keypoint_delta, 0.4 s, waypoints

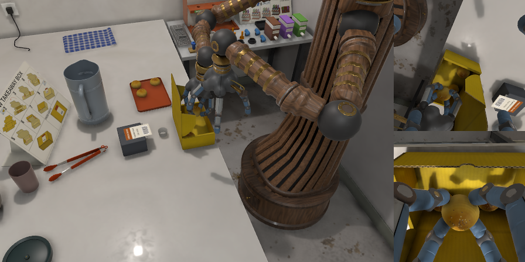R -6 973 1147, -15 99 -2, -51 -9 -86, 45, tips 0 -32 178, 31 0 178, 0 32 178, -31 0 178. L 78 790 943, -2 100 5, -9 5 -99, 195, tips 0 109 179, 110 0 179, 0 -110 179, -110 0 179. Base. Camera 1836, 0 69 72, 100 0 0

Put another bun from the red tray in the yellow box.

R489502489493501491498498499t500501500i499500500m500499500r501500500 L500499501t500500500i500500500m500500500r500500500 B500500500
